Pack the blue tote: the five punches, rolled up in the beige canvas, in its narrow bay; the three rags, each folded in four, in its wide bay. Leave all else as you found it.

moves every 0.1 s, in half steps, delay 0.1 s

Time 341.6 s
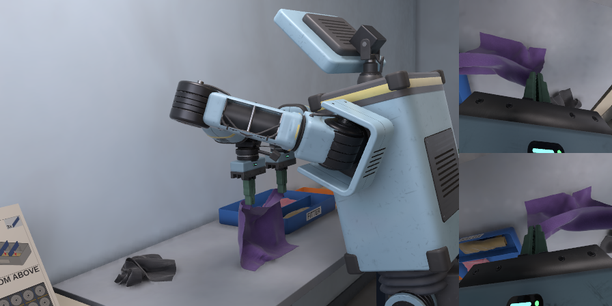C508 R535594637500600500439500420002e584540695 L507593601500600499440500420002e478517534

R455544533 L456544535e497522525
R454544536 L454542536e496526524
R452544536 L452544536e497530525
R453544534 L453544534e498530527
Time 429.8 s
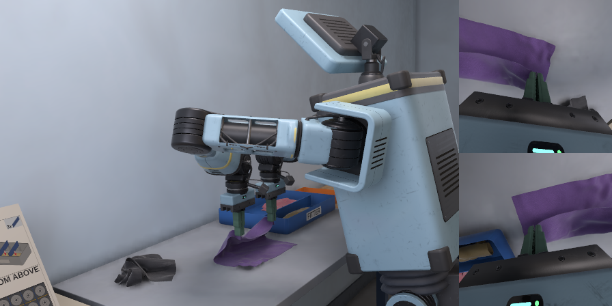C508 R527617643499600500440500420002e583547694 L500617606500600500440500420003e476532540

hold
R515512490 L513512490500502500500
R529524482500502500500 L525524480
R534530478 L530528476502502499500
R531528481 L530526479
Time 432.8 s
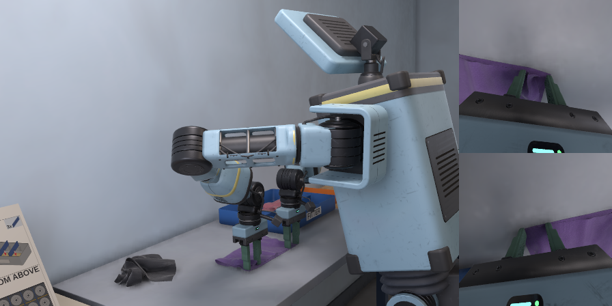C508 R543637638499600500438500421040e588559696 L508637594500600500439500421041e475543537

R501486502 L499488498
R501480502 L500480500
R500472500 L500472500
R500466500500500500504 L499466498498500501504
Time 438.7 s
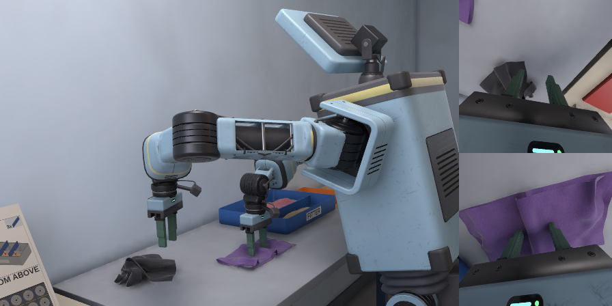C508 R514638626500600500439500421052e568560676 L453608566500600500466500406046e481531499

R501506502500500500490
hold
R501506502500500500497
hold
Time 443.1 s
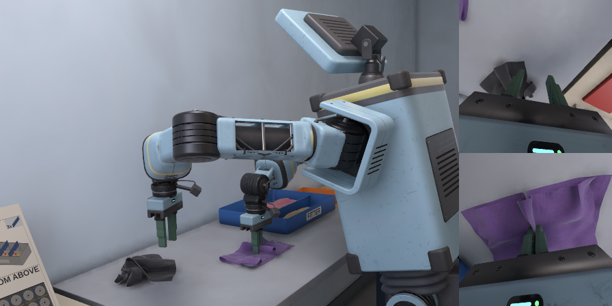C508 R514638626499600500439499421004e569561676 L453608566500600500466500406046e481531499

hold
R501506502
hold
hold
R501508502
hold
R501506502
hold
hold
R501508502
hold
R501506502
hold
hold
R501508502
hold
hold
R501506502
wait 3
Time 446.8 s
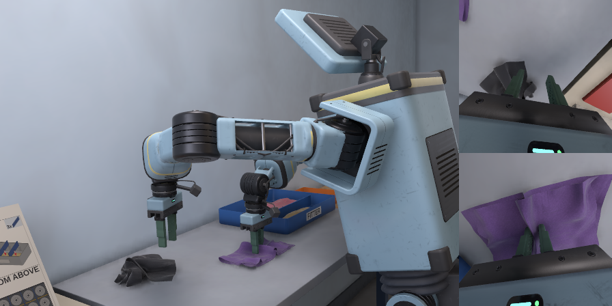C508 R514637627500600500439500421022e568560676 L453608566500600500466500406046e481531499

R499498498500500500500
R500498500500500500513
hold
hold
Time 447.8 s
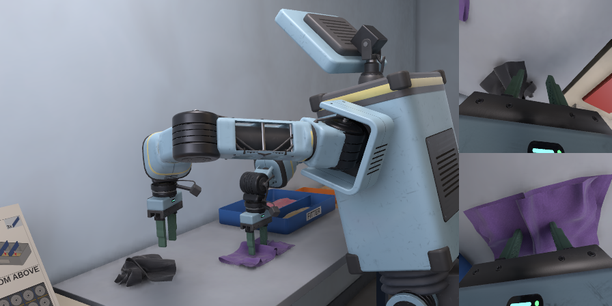C508 R514637627501600500439501421056e568560676 L453608566500600500466500406046e481531498

R500508500
hold
hold
hold
hold
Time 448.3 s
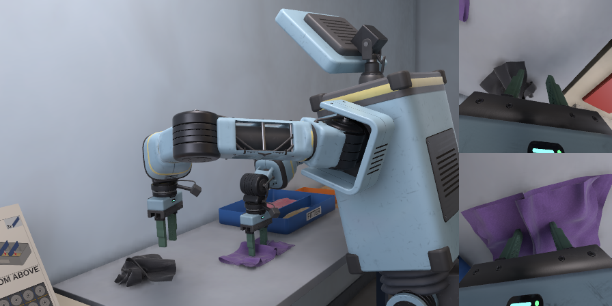C508 R514638627501600500439500421056e568560675 L453608566500600500466500406046e481531499

hold
R500504500
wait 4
R500506500500500500490
R500506500500500500490
R501506502502500499495
hold
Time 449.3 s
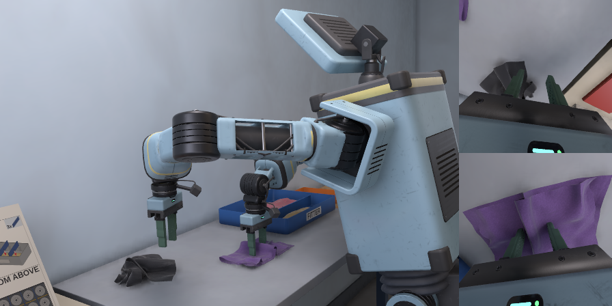C508 R514638626500600500439500421046e568561676 L453608566500600500466500406046e481531499

hold
hold
R501504502499500498490
R501506502499500498490
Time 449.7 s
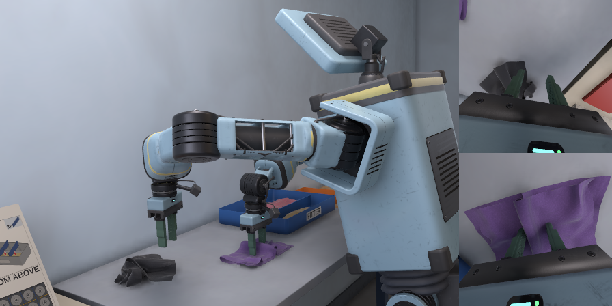C508 R514638626500600500439500421035e568560675 L453608566500600500466500406046e481531499

R501506502500502500496
hold
R501506502502500499500
hold
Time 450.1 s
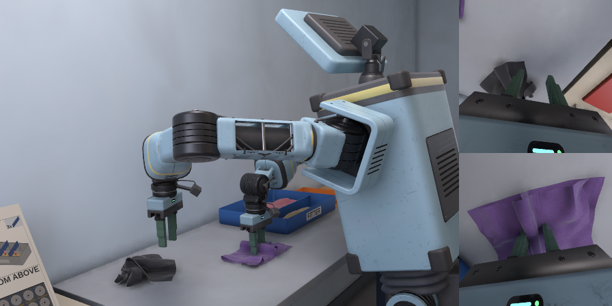C508 R514638626500600500439500421028e568561676 L453608566500600500466500406046e481531499

R501506502500500500490
R501506502500500500490
R501504502499500498496
R501506502
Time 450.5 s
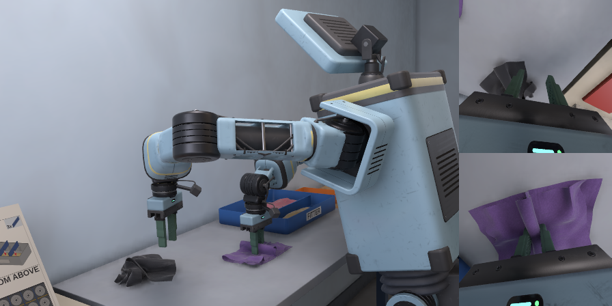C508 R514638626500600500439500421015e568561676 L453608566500600500466500406046e481531499

R501506502502500499497
hold
R500506500500500500493
R501506502500500500493
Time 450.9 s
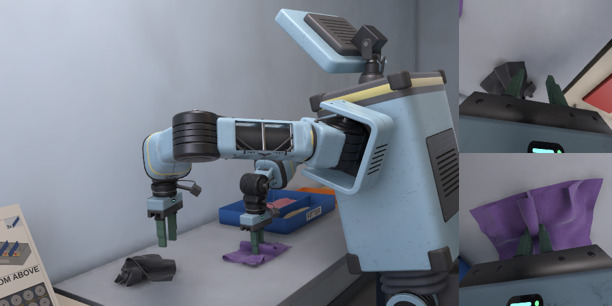C508 R514638627501600500439501421009e568560675 L453608566500600500466500406046e481531499

R501504502500500500495
R501504502500500500495
R501506502
hold
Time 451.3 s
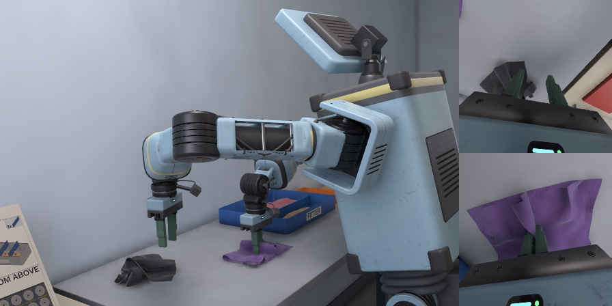C508 R514638626500600500439500421003e568560676 L453608566500600500466500406046e481531499

hold
R501506502500500497490
hold
hold
hold
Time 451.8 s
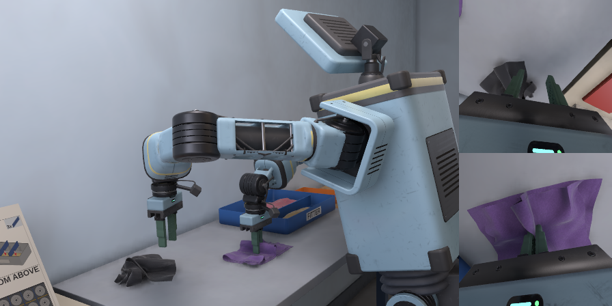C508 R514638626501600500439501421003e568560675 L453608566500600500466500406046e481531499

hold
R501484502
R501466502500502500500
R501456502500502503500
R503458500
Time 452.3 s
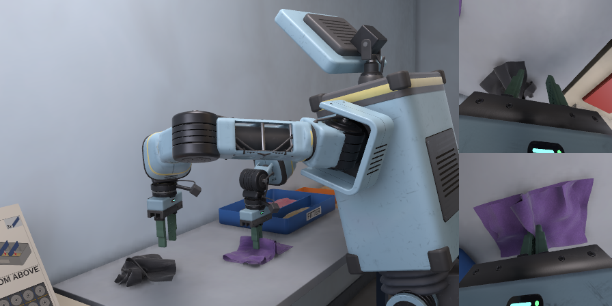C508 R514633627501600500439501421003e568558676 L453608566500600500466500406046e481531499

R500456500
R498458501
R498456501
R500454500
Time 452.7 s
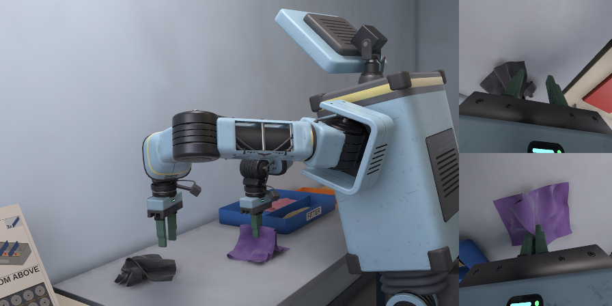C508 R514623627500600500439500421003e569553678 L453608566500600500466500406046e481531498

R498452501
R498454501
R497454502
R497458502
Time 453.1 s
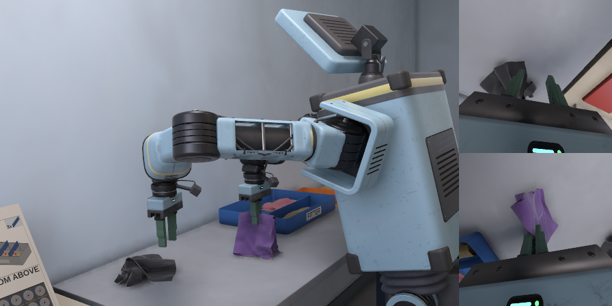C508 R514613627500600500439500421003e569548679 L453608566500600500466500406046e481531498

R495462504
R497468505
R492470509
R487474516
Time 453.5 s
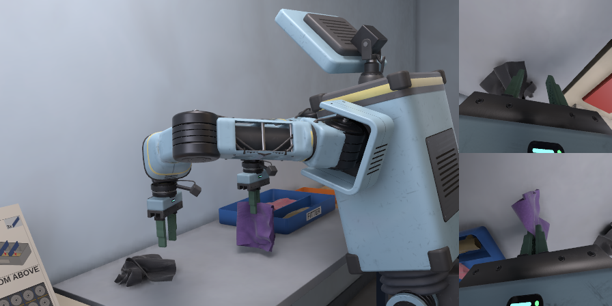C508 R513605628500600500439500421003e569543680 L453608566500600500466500406046e481531499

R480478523500502500500
R474478531
R467478542
R460480549500502500500
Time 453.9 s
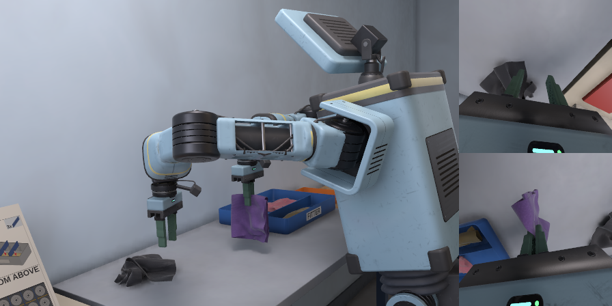C508 R508600634500600500438500421003e569541680 L453608566500600500466500406046e481531499

R455482556
R450484562
R445486569
R443488570501502502500
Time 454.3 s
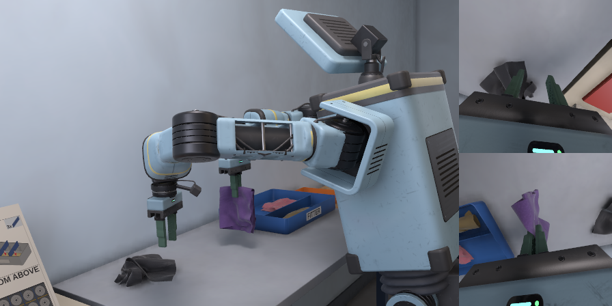C508 R498596647500600500437500422003e568539679 L453608566500600500466500406046e481531499

R443492570
R442496569
R458498551500502500500
R482500522
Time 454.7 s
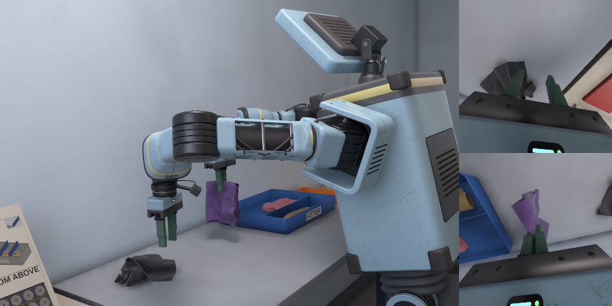C508 R486594662500600499437500423003e563539672 L453608566500600500466500406046e481531499

hold
hold
hold
hold
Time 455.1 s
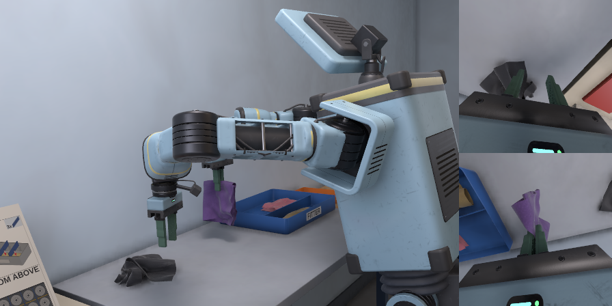C508 R485594663500600500436500423003e562539669 L453608566500600500466500406046e481531499

hold
hold
hold
hold
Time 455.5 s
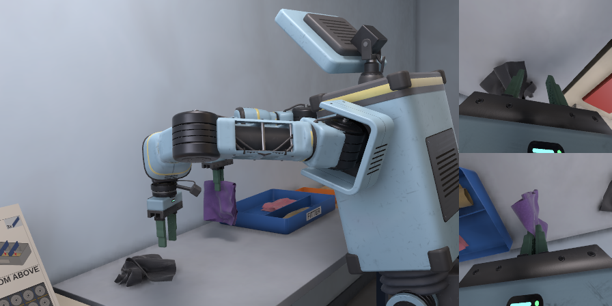C508 R485594663500600500436500423003e562539669 L453608566500600500466500406046e481531499

hold
B500498500
B500492500
B501484501
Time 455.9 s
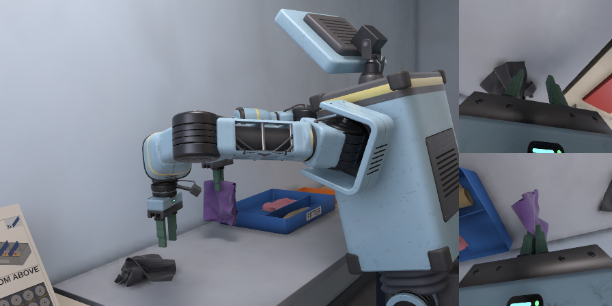C508 R485594663500600500436500423003e562539669 L453608567500600500466500406046e481531499

B502477501
B502472502
B501470502
B501471502
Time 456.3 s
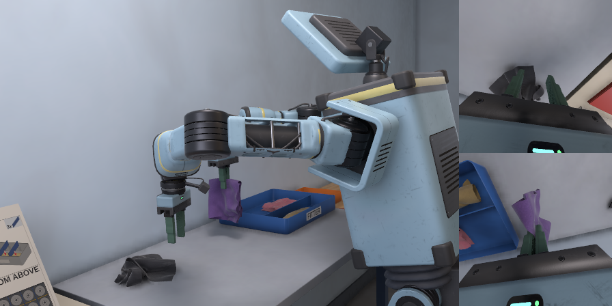C508 R491594672500600500436500423003e567539677 L459608575500600500466500406046e486531506

B501476501
B501483501
B501491500
hold
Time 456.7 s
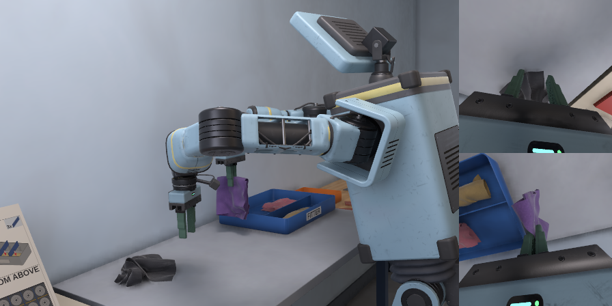C508 R496594680500600499437499423003e572539685 L464608583500600500467500406046e493531514

hold
hold
hold
hold
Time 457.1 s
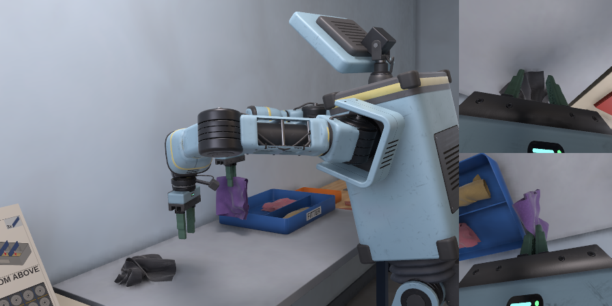C508 R496594679500600500437500423003e572539686 L464608582500600500467500406046e493531515

hold
hold
R512500531
R524500565
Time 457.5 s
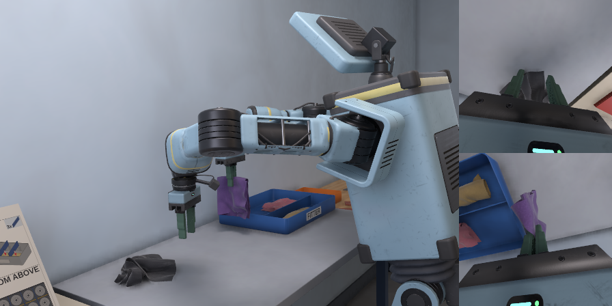C508 R496594680500600500437500422003e573539686 L464608582500600500467500406046e493531515

R530500580
R530500573
R528498567
R528498562
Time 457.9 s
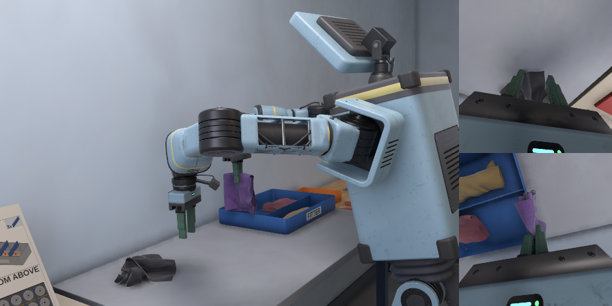C508 R502594696500600500437499423003e579539695 L464608583500600500467500406046e493531515

R529500556
R529504553
R530524545497500502500
R528546539494500505500
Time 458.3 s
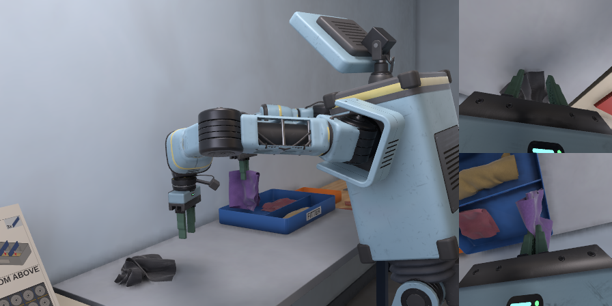C508 R509594708499600499437499423003e585540703 L464608582500600500467500406046e493531515

R527566537492500506500
R527574537491500507500
R532570541491500507500
R536558546491500507500
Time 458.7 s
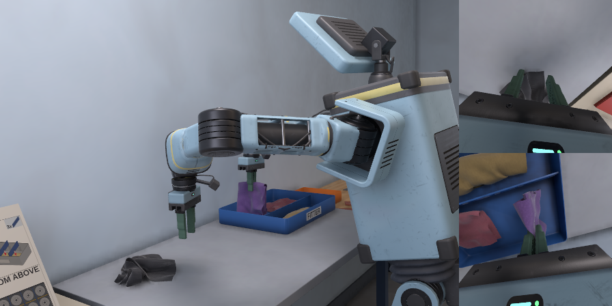C508 R515609717495600493437491423003e593547710 L464608582500600500467500406046e493531515

R536548548489500509500
R537544550489502509500
R536540546492502506500
R533536542494500505500
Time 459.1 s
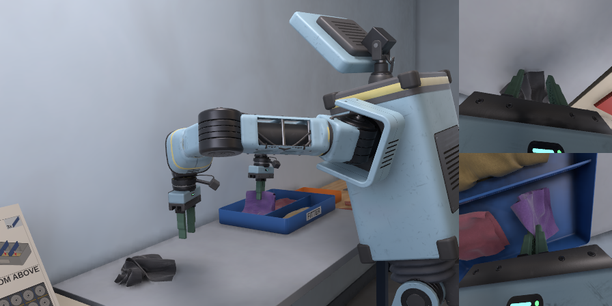C508 R523620727489598486437482424003e602554716 L464608582500600500467500406046e493531515

R531534542494500505500
R529532540495500504500
R527530537495500504500
R526526536495500504500
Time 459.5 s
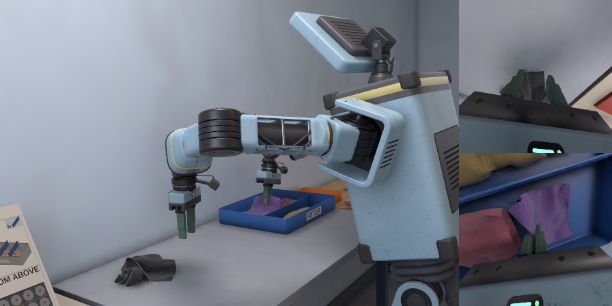C508 R530627736486597482438477425003e608559718 L464608582500600500467500406046e493531515

R525522531494500505500
R521518527
R514510517497500502500
hold
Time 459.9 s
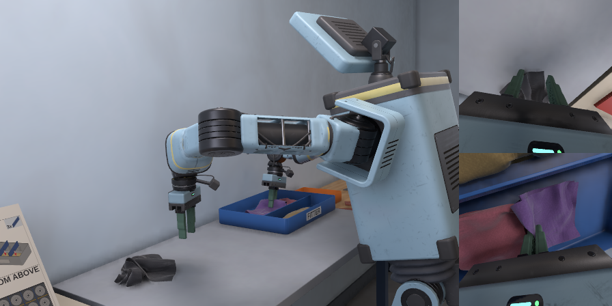C508 R535631743483596479439473426003e610562719 L464608582500600500467500406046e493531515

hold
hold
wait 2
R497500500
hold
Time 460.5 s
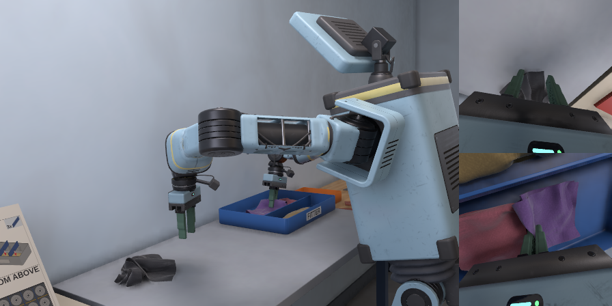C508 R535632743483596478439472426003e610562719 L464608582500600500467500406046e493531515

hold
hold
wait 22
R501500502500502497510
R502502503500504497514
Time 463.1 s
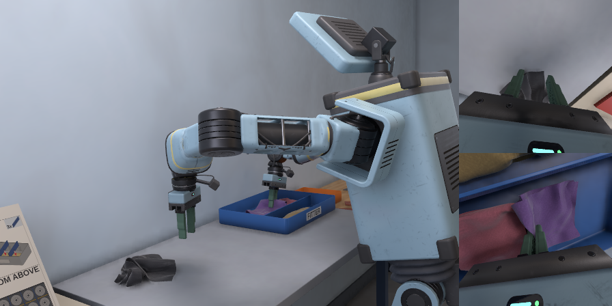C508 R535632743483596478439472426003e610562718 L464608582500600500467500406046e493531515

R504502505500504497500
R508502507500506497509
R506500508500506497500
R507498509500504497500
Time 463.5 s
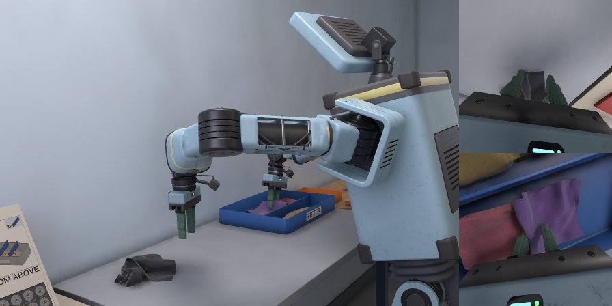C508 R536632744484597479435474428026e610562718 L464608582500600500467500406046e493531515

R509494511
R511490514
R511482514
R513476513500502500503
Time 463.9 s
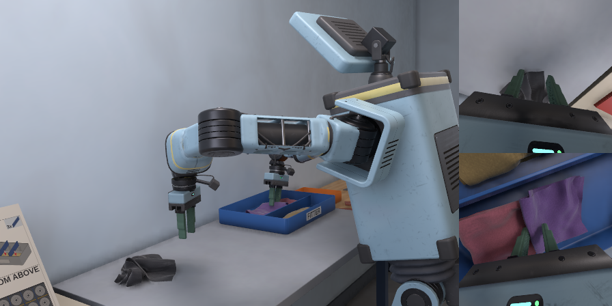C508 R538630747485597479434475429026e610561719 L464608582500600500467500406046e493531515

R511466511503504498500
R511458511503506495500
R509450508505506493500
R508450504505506493504
